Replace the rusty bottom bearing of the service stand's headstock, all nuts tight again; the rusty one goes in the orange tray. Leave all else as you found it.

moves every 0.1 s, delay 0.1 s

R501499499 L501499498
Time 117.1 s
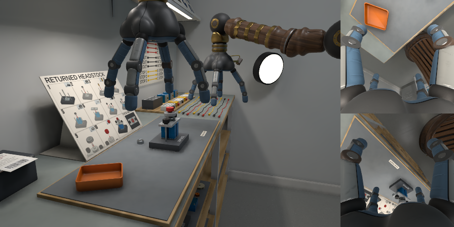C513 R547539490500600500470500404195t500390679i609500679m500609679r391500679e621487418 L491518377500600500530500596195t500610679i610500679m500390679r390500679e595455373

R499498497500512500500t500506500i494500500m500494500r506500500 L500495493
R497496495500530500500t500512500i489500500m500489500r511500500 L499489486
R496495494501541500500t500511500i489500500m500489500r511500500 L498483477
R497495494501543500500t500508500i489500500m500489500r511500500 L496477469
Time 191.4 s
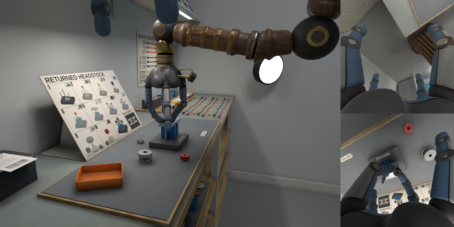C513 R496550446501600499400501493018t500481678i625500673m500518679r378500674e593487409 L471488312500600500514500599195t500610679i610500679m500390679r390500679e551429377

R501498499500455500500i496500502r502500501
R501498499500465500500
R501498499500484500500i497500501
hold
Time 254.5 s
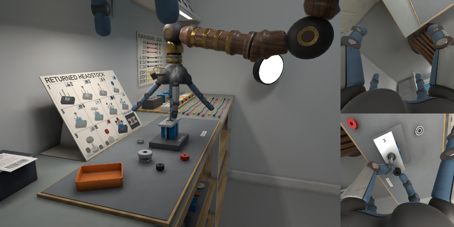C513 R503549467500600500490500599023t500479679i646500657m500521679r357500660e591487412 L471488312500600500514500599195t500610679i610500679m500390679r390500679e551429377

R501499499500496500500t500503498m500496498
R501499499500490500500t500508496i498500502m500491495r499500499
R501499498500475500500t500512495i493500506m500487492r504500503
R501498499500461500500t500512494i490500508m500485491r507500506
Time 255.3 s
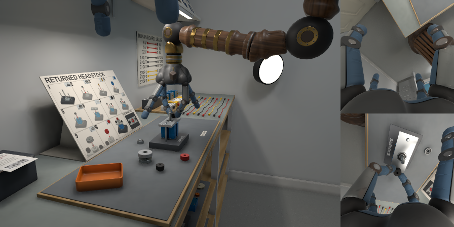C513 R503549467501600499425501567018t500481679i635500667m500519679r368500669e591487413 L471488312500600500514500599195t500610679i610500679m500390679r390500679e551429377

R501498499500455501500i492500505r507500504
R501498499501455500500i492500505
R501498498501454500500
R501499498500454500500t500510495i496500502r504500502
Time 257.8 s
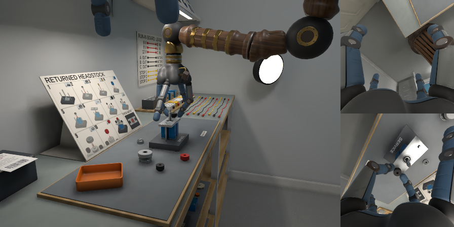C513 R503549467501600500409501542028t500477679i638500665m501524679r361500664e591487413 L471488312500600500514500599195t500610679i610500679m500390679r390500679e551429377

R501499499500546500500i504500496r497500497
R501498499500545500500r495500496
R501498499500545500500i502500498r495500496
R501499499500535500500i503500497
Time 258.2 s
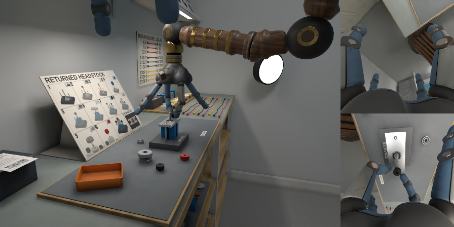C513 R503549467500600500467500594028t500477679i642500661m501524679r359500662e591487412 L471488312500600500514500599195t500610679i610500679m500390679r390500679e551429377

R501499499500516500500i503500497r496500496
R501499499500504501500i505500496r498500498
Ri505500496
hold
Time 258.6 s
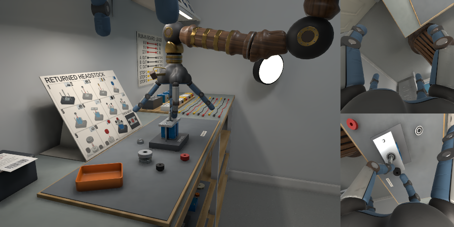C513 R503549467500600499491501600028t500477679i643500661m501524679r354500658e591487412 L471488312500600500514500599195t500610679i610500679m500390679r390500679e551429377

R501499498500499500500t500505500i502500498m499494500
hold
R500499499500499500500t500506500m500494500
Rt500502499m500497498
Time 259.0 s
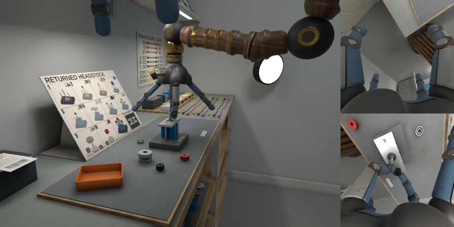C513 R503549467500600499490501599021t500480679i646500658m500521680r354500658e591487412 L471488312500600500514500599195t500610679i610500679m500390679r390500679e551429377

R501499499500497500500t500505496i498500502m500492495r502500502
R501499499501493500500t500509494i493500506m501486492r507500506
R501499499501483500500t500511494m501484491
R501498499500468500500i492500506m501485492r508500506
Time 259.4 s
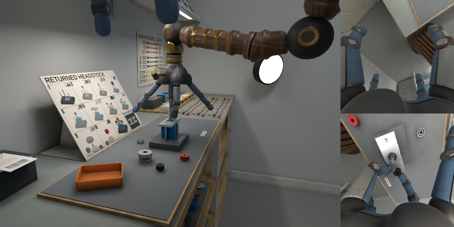C513 R503550467500600500481500598019t500481679i642500661m500519679r358500661e591487412 L471488312500600500514500599195t500610679i610500679m500390679r390500679e551429377

R501498499500457500500i492500506r508500506
R500498499500454500500i492500506r508500506
R500498499500454500500i492500505r508500505
R501498499500454500500i492500505r508500505
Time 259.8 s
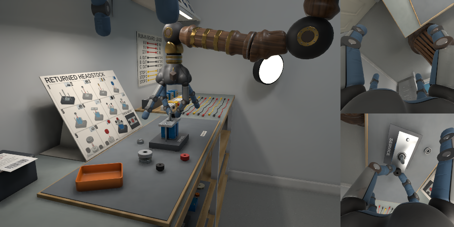C513 R503550467500600499432501573018t500481679i633500668m500519679r366500668e591487413 L471488312500600500514500599195t500610679i610500679m500390679r390500679e551429377

R501498499500454500500i492500505r508500505
R501498498500455500500i492500504r508500505
R501498498500455500500
R501498498501454500500
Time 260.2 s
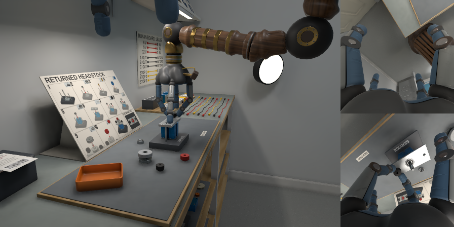C513 R503549467500600499400500502018t500481679i622500675m500519679r378500675e591487413 L471488312500600500514500599195t500610679i610500679m500390679r390500679e551429377

R501498499501454500500i495500502
R501498499500454500500
R501498499500458500500
R501498499500474500500
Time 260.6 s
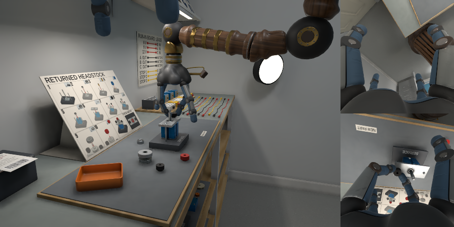C513 R502549467500600500423500437018t500481679i617500676m500519679r379500676e591487413 L471488312500600500514500599195t500610679i610500679m500390679r390500679e551429377

hold
hold
hold
Rt500505497m500492496
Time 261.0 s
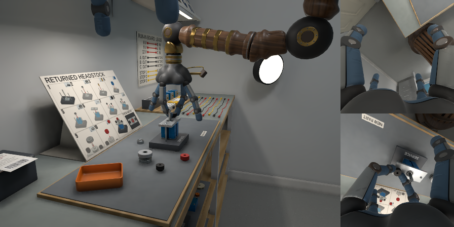C513 R502549467501600500433500426018t500481678i616500677m500519679r379500676e591487413 L471488312500600500514500599195t500610679i610500679m500390679r390500679e551429377

R501499498500501500500t500499500m500499500
R501499498500504500500m500501500
R501498499500510500500t500499500m500502500
R501499499500525500500t500498500m500502500
R501499499500539500500t500497500m500503500
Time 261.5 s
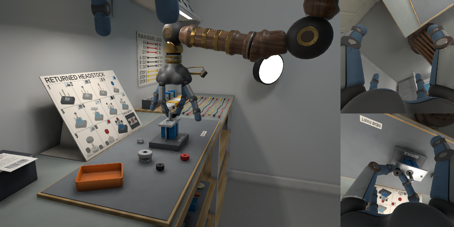C513 R503549467501600500427500432022t500479679i616500677m500521679r380500676e591487413 L471488312500600500514500599195t500610679i610500679m500390679r390500679e551429377

R501499499500545500500t500498500i507500497r494500497
R501499499501546500500i518500490r486500491
R501499499500546500500i520500488r482500488
R501499499500546500500i518500488r485500489
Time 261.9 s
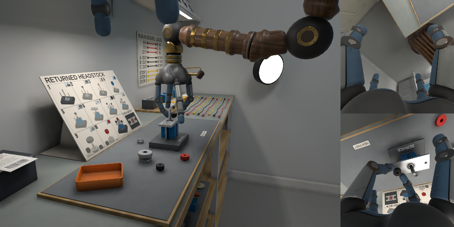C513 R502549467501600500401501490027t500477679i624500673m500523679r373500672e591487413 L471488312500600500514500599195t500610679i610500679m500390679r390500679e551429377

R501499499500546500500t500499500i513500491r489500491
R501499499500546500500i508500493m500500499
R501499499500546500500r495500496
R501499499500546501500i504500497
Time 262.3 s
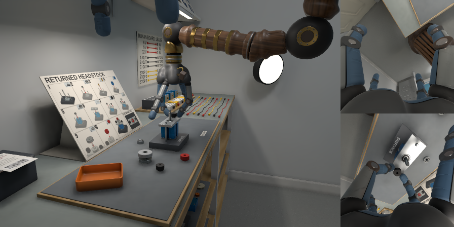C513 R503549467501600499418501558028t500476679i643500660m500523679r360500663e591487413 L471488312500600500514500599195t500610679i610500679m500390679r390500679e551429377

R501499499500545501500i505500496r495500496
R501498498500545500500
R501498498500535500500
R501499499500516500500r498500498
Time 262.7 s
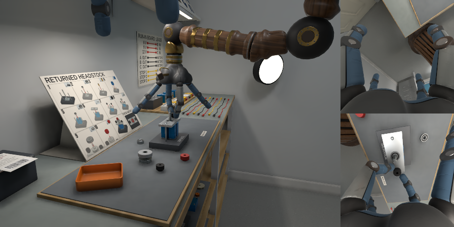C513 R503549467500600499476501597028t500476679i645500658m500523678r355500659e591487412 L471488312500600500514500599195t500610679i610500679m500390679r390500679e551429377

hold
hold
hold
hold
hold
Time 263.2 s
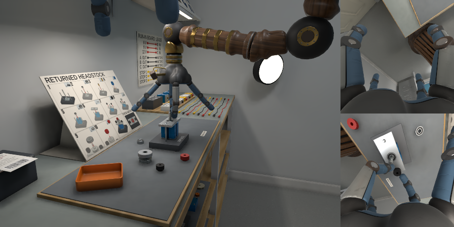C513 R503549467500600499490501599028t500476679i646500658m500523678r356500659e591487412 L471488312500600500514500599195t500610679i610500679m500390679r390500679e551429377

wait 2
Rt500505500m500496500r498500498
hold
Rt500505500m500496500
R500500499500498500500t500500499m500495500
R500500499500495500500t500504498i499500500m500495498r498500498
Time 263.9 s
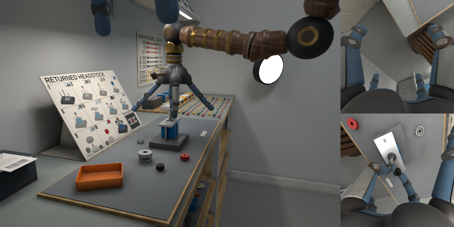C513 R503549467500600499489501599021t500480679i646500658m500521679r357500660e591487412 L471488312500600500514500599195t500610679i610500679m500390679r390500679e551429377

R501499499501490500500t500508496i496500503m500490494r501500501
R501499499500476500500t500511494i492500506m501486491r506500505
R501499499500461500500i492500506r508500507
R501499499500455500500t500511495i492500506r509500507
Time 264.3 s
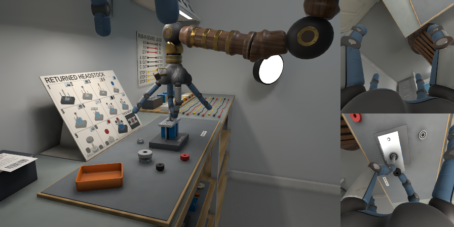C513 R502550467500600499469501595019t500481679i642500661m499519678r359500662e591487413 L471488312500600500514500599195t500610679i610500679m500390679r390500679e551429377

R501498499500454500500i492500506r507500505
R501498499500454500500t500510495i492500505r505500503
R500499499500454501500i492500505r503500502
R500499499500455501500i492500505
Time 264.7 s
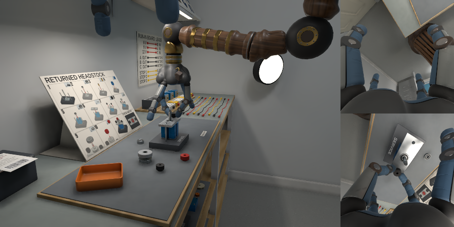C513 R503550467501600499415501552019t500481679i631500668m500519678r371500671e591487413 L471488312500600500514500599195t500610679i610500679m500390679r390500679e551429377

R500498499501455500500i492500505
R500498499501454500500i492500504
R500498499500454500500i492500504
R501498499500454500500
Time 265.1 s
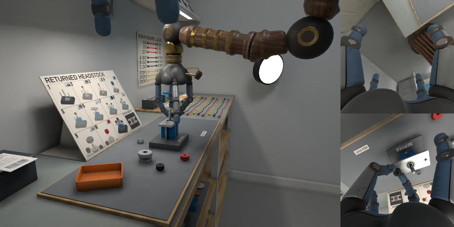C513 R503550467500600500401500484019t500481679i621500674m500519678r373500673e591487413 L471488312500600500514500599195t500610679i610500679m500390679r390500679e551429377

R501499499500454500500
R501499498500465500500
R501498498500484500500
hold
